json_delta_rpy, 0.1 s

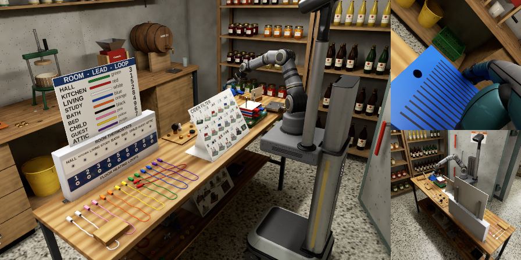R 574 -178 167, 1 1 -100, 100 -2 1, 81, tips 8 -15 100, 18 94 101, 3 93 104. Base. Camera -389 1478 823, 55 -71 -44, -80 -59 -4

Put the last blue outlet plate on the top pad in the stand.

{"arm": {"position": {"x": -26.5, "y": -0.9, "z": 9.7}, "rotation": {"roll": 0.3, "pitch": 0.0, "yaw": -0.6}}}
